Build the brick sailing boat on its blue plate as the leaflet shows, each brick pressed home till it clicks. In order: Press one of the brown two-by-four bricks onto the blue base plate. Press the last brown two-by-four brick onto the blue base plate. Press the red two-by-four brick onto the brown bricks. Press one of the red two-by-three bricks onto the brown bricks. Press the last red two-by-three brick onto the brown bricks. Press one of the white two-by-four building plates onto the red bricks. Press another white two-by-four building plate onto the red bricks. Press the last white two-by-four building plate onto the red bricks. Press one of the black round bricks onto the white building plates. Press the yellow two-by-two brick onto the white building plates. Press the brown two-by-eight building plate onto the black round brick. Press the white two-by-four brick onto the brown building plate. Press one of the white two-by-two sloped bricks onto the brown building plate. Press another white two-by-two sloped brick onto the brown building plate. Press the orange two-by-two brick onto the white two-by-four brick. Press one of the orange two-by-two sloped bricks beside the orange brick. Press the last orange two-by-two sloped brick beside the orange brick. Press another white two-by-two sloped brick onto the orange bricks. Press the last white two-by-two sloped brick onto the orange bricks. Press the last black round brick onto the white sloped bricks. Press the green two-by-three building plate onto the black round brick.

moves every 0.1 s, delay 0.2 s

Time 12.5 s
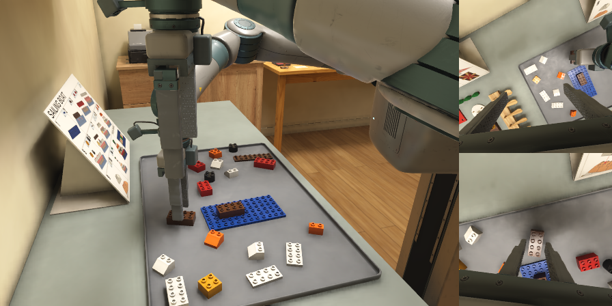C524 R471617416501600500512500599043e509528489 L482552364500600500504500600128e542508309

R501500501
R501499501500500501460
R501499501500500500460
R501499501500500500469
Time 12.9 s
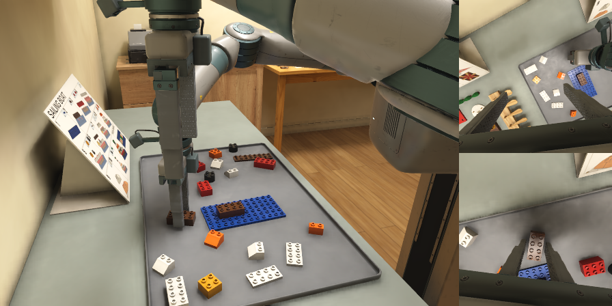C524 R471619416500600500512500599043e509528489 L482552364500600500505500600128e542508309

hold
R502497501
R509486503500498500500
R518473505500495500500e502478509
R532462508500492500500
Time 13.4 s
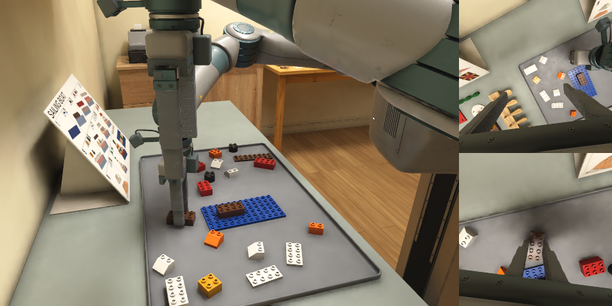C524 R471619416500600500512500599030e509527490 L482552364500600500504500600128e542508309

R542458511500489500500
R550459513500487499500
R553462515500486499500
R557468515500485499500
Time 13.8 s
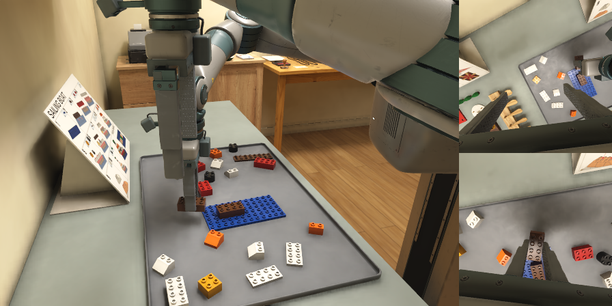C524 R480609418499600500504500600030e510518495 L482552364500600500505500600128e542508309

R559475516501485499500
R560492515501485499500
R557509515501485499500
R546531512500488499500
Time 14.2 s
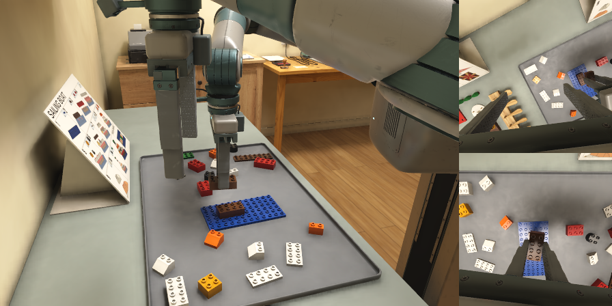C524 R501597423499600500485500599030e513505505 L482552364500600500505500600128e542508309

R531545508500492499500
R517547505500496499500e492526493
R509539502500498499500e493524493
R504523501e496514496
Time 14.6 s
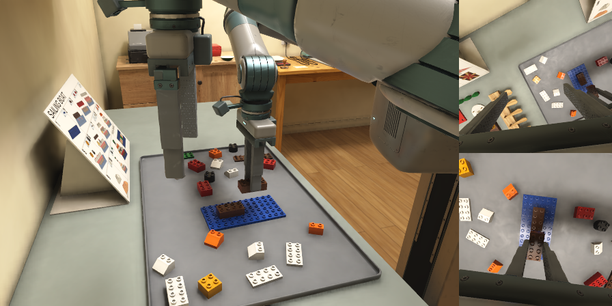C524 R515605426499600500472500596030e512508506 L482552364500600500504500600128e542508309

hold
hold
hold
hold
